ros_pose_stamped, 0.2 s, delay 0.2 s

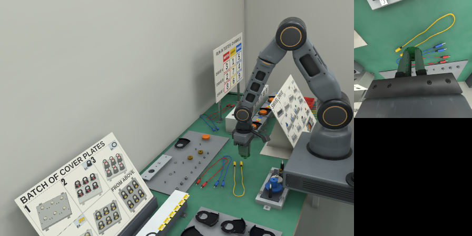R 372 64 132, 0 -1 -100, 4 100 -1, 13. Base. Camera -46 1154 878, 50 -74 -44, -85 -51 -11
pose: {position: {x: 0.3716, y: 0.0640, z: 0.1322}, orientation: {x: 0.020, y: 1.000, z: -0.004, w: 0.001}}
gripper: {position: 0.0125}
base: {forward: 0.0000, left: 0.0000, turn_left: 0.000}

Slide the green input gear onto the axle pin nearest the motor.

pose: {position: {x: 0.3262, y: 0.0597, z: 0.1257}, orientation: {x: -0.001, y: 1.000, z: -0.003, w: -0.003}}
gripper: {position: 0.0060}
